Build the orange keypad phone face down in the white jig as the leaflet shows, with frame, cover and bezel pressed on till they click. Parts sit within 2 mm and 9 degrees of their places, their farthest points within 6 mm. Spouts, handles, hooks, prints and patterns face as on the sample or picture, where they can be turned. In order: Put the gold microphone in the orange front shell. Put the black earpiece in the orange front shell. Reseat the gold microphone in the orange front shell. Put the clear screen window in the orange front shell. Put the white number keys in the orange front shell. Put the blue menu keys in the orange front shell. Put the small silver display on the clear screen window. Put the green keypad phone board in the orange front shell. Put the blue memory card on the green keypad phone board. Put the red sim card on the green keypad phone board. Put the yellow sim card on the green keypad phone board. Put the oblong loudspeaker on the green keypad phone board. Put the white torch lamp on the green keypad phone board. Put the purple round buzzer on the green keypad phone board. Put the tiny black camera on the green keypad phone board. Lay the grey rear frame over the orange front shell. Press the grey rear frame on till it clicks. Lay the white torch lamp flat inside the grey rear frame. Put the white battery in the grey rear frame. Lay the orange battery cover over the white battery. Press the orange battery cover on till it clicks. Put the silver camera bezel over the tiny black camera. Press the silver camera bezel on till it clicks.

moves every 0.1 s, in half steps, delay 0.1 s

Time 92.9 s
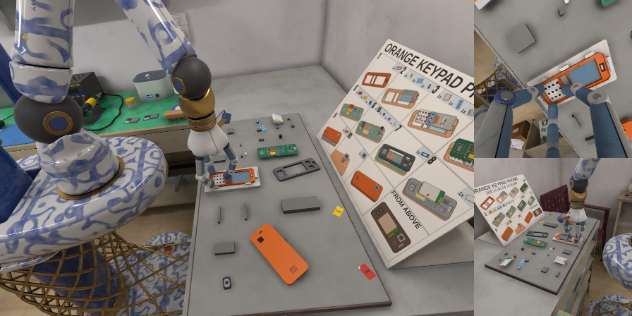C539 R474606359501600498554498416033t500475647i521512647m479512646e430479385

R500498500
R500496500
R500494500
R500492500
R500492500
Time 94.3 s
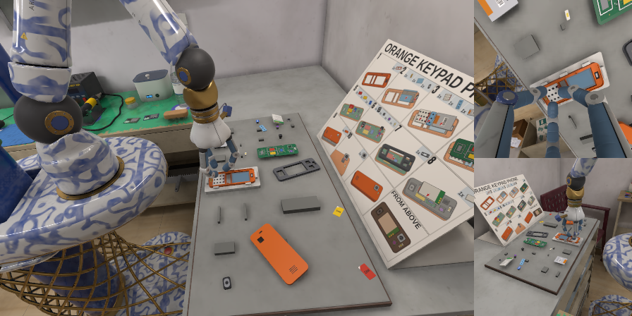C539 R478602365500600499561499420020t500481645i515509644m485509644e428478386

R541482569502474500500
R548486581502468501500
R552492591504466501500
R555502594506464499500
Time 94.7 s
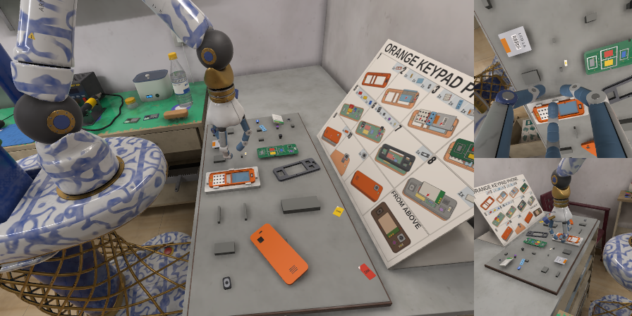C539 R488599382499600500577501436029t500477647i520511646m481512647e429481392

R555510594506462499500
R555516594506464499500e534540541
R555520594506464499500
R551522587504466499500
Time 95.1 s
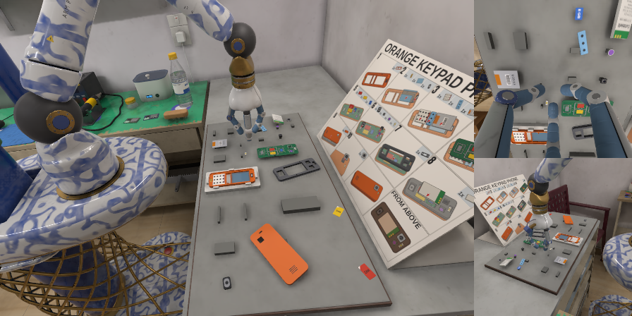C539 R500603403499600502592502461030t500477647i520511646m480512647e437490401

R546520574504472499500
R536516559506478499500
R527514545505482497500
R519512528503488497500
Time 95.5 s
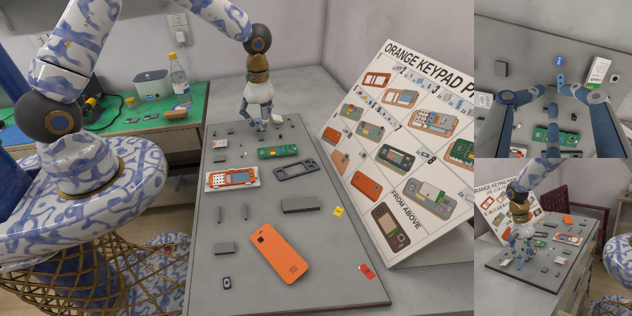C539 R508607417498600504598503478030t500477647i520511646m480512647e443498406

R512508518502492500500
R506504507
hold
hold
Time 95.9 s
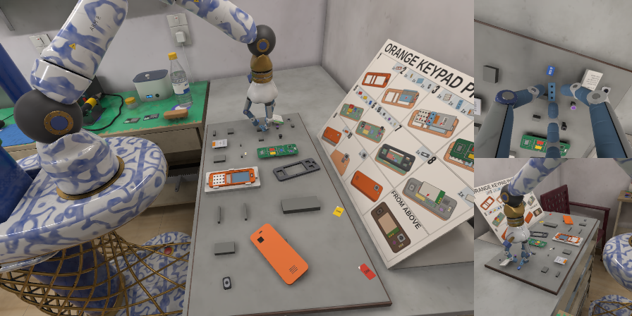C539 R510608419498600505598503482030t500477647i520511646m480512647e444500406

hold
R500500500500500498500
R500502500
R500506498
R501508498
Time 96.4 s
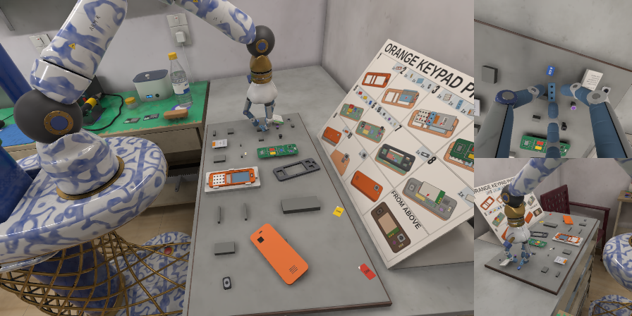C539 R510609419499600505598502482030t500477647i520511646m480512647e444500406

R502506500
R500504500
hold
hold
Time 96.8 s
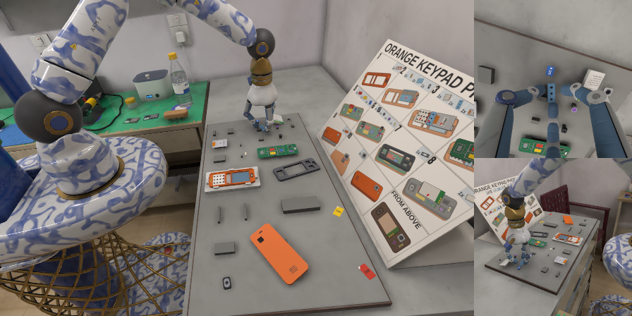C539 R510610419499600505598502482030t500477647i520511646m481512647e445500407

hold
R500500502
R499500504
R497500507
R497500507
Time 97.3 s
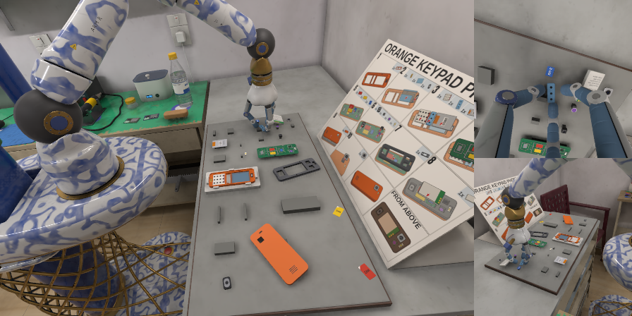C539 R510610420499600505598502482030t500477647i520511646m480512647e444500407

R496500509
R494500512m500499499
R496500511
R498500509
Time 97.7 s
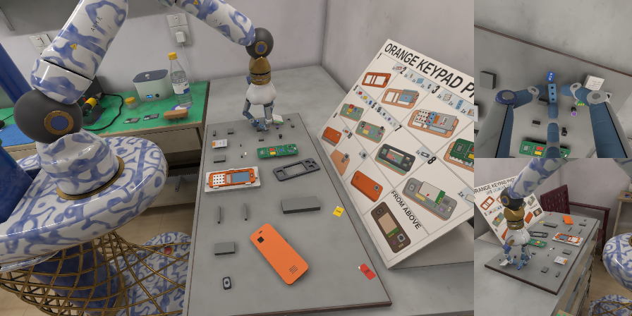C539 R509610422499600505598502482030t500477647i520511646m480511646e444500408

R497498507
hold
Rm500501501
hold
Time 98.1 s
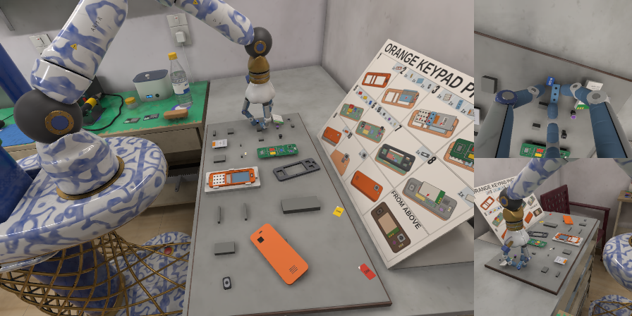C539 R509610423499600505598502482030t500477647i520511646m480511646e443500408

R501496498
R501492496
R501490496
R501490496
hold
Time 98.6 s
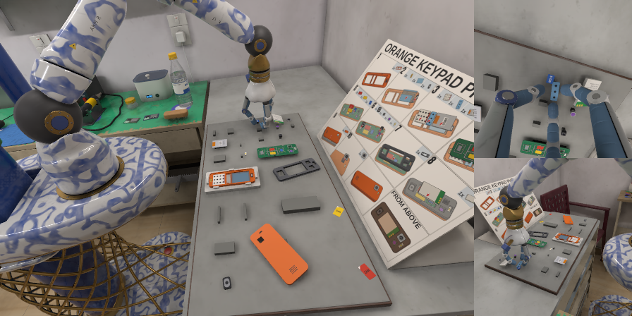C539 R509608422499600505598502482030t500477647i520511646m480512647e443499407

hold
hold
R500496500t500505500i496498501m505497500
R500494500
R500492500t500505500i496498500
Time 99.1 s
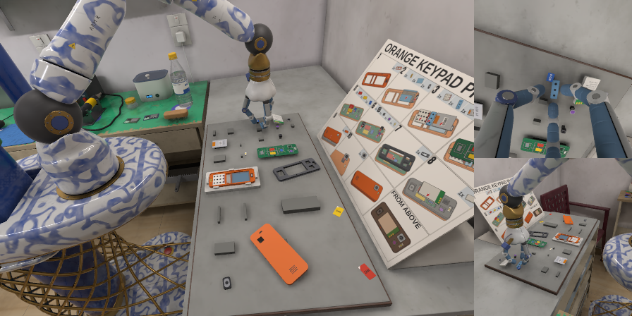C539 R509607422499600505598502482026t500479647i519510647m482511647e443499407

R500490500500496500500t500508497i489494495m511493495
R500490500500494498500t500501500i498499500m501499500
R502494501498490499500
R505502503496478499500
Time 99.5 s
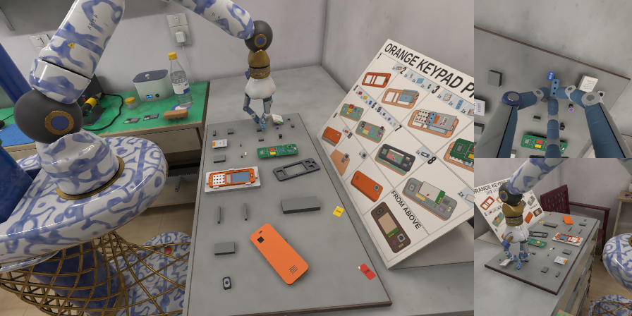C539 R509606422499600504599501485013t500485646i512507645m488507645e442498407

R505508505495466497500
R505510505495462495500i501501500
R507512504495464497500
R505512503496472499500
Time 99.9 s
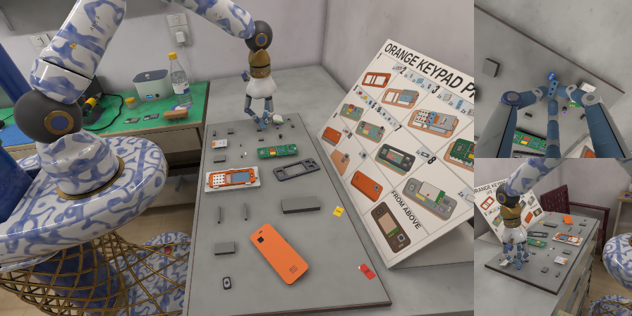C539 R511607423501600500599499510018t500483647i515508647m486508647e444500407

R502510501498482499500
R500504502
hold
R500498500500500500500
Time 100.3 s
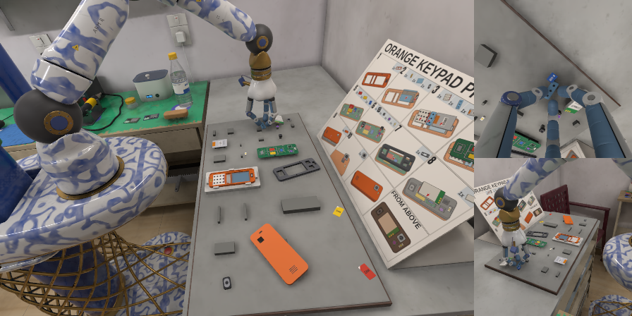C539 R511609424501600499598499521018t500483647i515509647m486508647e444501408

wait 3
R500500500
R500502500
R500504500
R500506500
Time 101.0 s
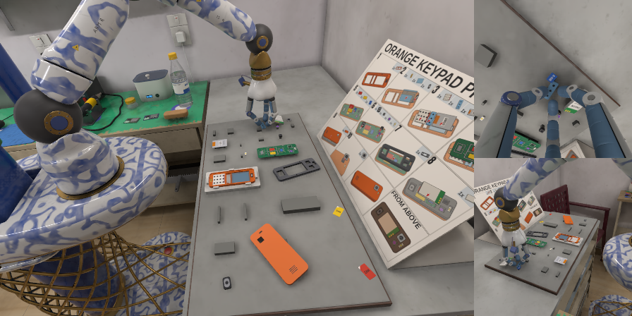C539 R511609424501600499598499521018t500483647i515509647m486508647e445501408

hold
R500502500
hold
hold
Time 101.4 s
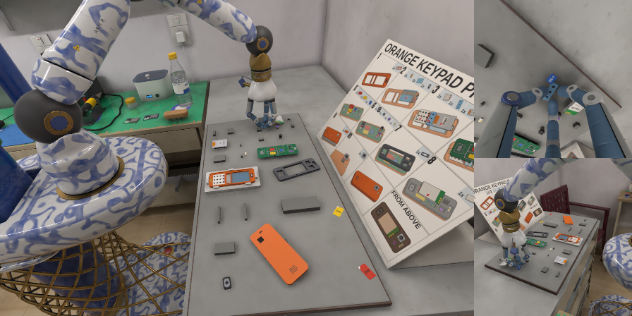C539 R511610424501600499598499521018t500483647i515509647m486508647e445501408

hold
Rt500505500i495497500m505497500
hold
Rt500505500i495497500m505497500
Rt500505500i495497500m505497500
Rt500505500i495497500m505497500
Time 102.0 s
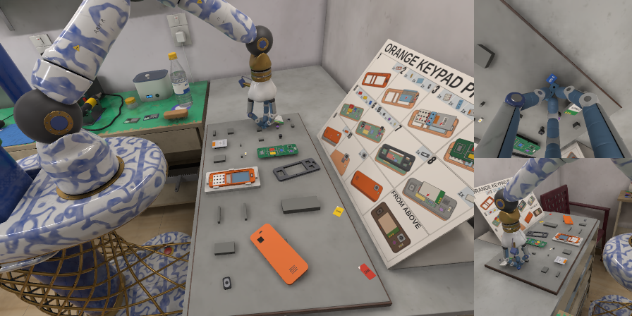C539 R511610424501600499598499521008t500488647i510506647m490506647e445501408

Rt500503500i495497499
Rt500502499i497498498m503497498
Rt500503498i497497497m504497497
hold
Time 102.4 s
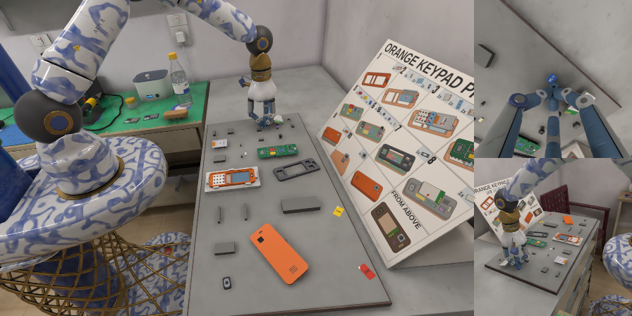C539 R511610424501600499598499521003t500489647i507505647m493505648e445501408

R500498500
R500494500
R500490500
R500486500
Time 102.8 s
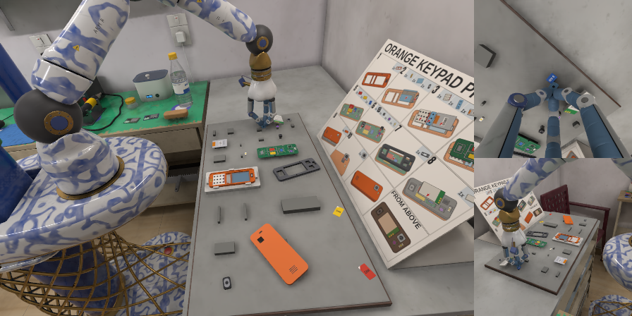C539 R511609424501600499598499521003t500489647i507505647m494505647e444501408

R500480498e490494502
R497476495
R496472491
R493472479498502500500
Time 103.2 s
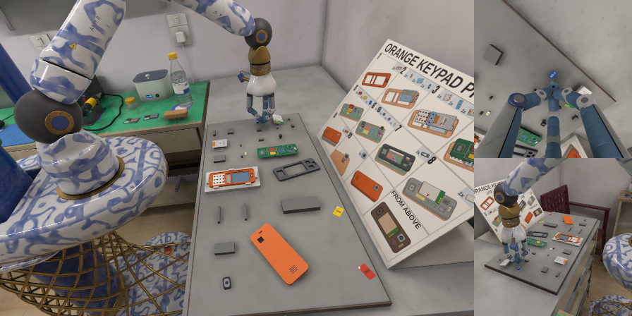C539 R511605423501600499598499521003t500489647i507505647m494505647e443499407

R486472466
R476478450500504500500
R470484433500506500500
R465492420500506500500
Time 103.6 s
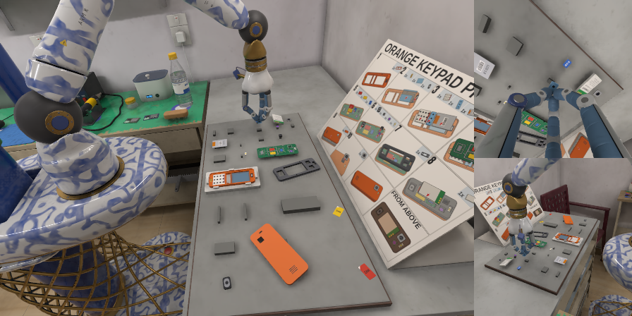C539 R506599412501600499598499518003t500489647i507505647m494505647e438491401

R460498409500506502500
R458500401499508502500
R458502401498508500500
R458508401498508500500
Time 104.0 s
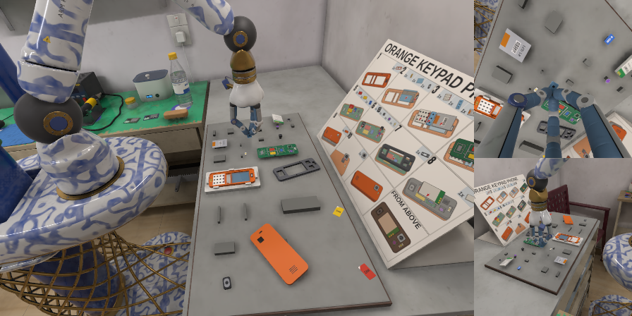C539 R497599391501600499599499513003t500489647i507505647m494505647e434483391

R458512399500506500500
R459516405500506502500e496486466
R464518416499506502500
R472516431498506500500
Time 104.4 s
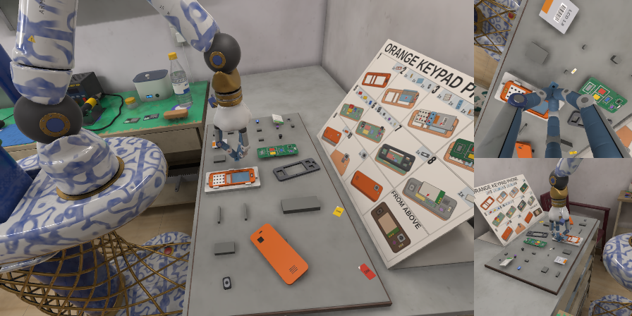C539 R488602372500600499600500508003t500489647i507505647m494505647e433480384

R477514444498506500500
R482512459
R490510476
R495506487
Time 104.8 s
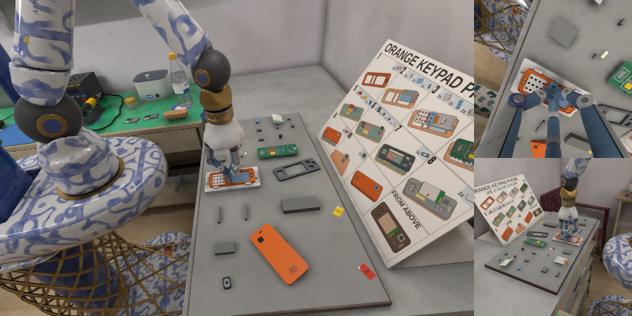C539 R483605361500600499600500505003t500489647i507505647m494505647e434479378

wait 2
R500500500
hold
R500502500
R502502500
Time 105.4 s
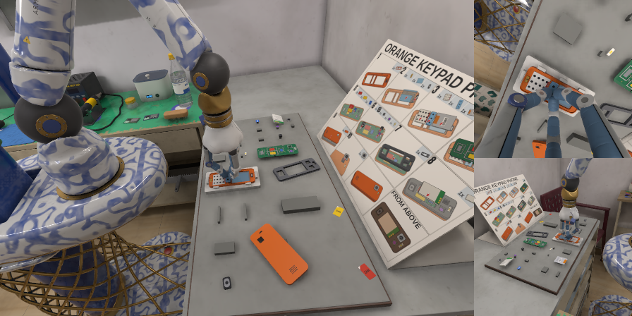C539 R483605360500600498600500505003t500489647i507505647m494505647e435479378

R501504498
hold
R500502500
hold
